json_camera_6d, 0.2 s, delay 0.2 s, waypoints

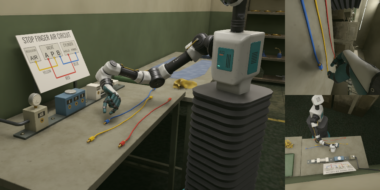R -170 82 1322, -32 83 -45, 92 17 -35, 8, tips 15 30 123, 16 63 124, 6 44 73, -9 40 65, -21 39 59. Base. Camera 557, 3 -95 -31
{"arm": {"position": [-0.170, 0.082, 1.322], "rotation": [0.212, 0.529, 0.822, 0.923, 0.168, -0.346], "gripper": 0.008, "thumb": [0.015, 0.030, 0.123], "index": [0.016, 0.063, 0.124], "middle": [0.006, 0.044, 0.073], "ring": [-0.009, 0.040, 0.065], "little": [-0.021, 0.039, 0.059]}, "base": [0.000, 0.000, 0.000]}

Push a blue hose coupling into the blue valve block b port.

{"arm": {"position": [-0.171, 0.095, 1.326], "rotation": [0.223, 0.529, 0.819, 0.918, 0.169, -0.360], "gripper": 0.015, "thumb": [0.015, 0.026, 0.124], "index": [0.015, 0.068, 0.125], "middle": [0.006, 0.044, 0.075], "ring": [-0.010, 0.040, 0.066], "little": [-0.021, 0.039, 0.060]}, "base": [0.000, 0.000, 0.001]}
